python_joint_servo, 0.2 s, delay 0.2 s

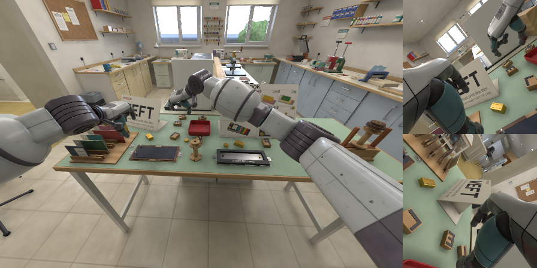R joints 105 24 -63 78 64 -56 -27, 956 24 130, 47 -6 -88, 36 93 13, 49, tips 22 11 153, 22 105 154, 8 55 93. L joints 97 62 -62 121 34 -62 52, 785 248 154, 43 2 -90, -89 17 -42, 49, tips 22 -10 153, 22 -105 154, 8 -55 93. Torso joints 390. Camera 238 -10 476, 80 -10 -59, -12 -99 0
right.servo_j([1.840, 0.417, -1.107, 1.367, 1.124, -0.971, -0.469])
right.gripper.move(0.049)
right.move_thumb(0.022, 0.011, 0.153)
right.move_index(0.022, 0.105, 0.154)
right.move_middle(0.008, 0.055, 0.093)
left.servo_j([1.685, 1.091, -1.074, 2.118, 0.601, -1.090, 0.909])
left.gripper.move(0.049)
left.move_thumb(0.022, -0.010, 0.153)
left.move_index(0.022, -0.105, 0.154)
left.move_middle(0.008, -0.055, 0.093)
torso.move(0.390)

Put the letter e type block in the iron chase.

right.servo_j([1.858, 0.294, -1.150, 1.144, 1.229, -0.986, -0.746])
left.servo_j([1.684, 1.091, -1.075, 2.120, 0.600, -1.089, 0.911])
left.move_thumb(0.022, -0.011, 0.153)
left.move_index(0.021, -0.105, 0.154)
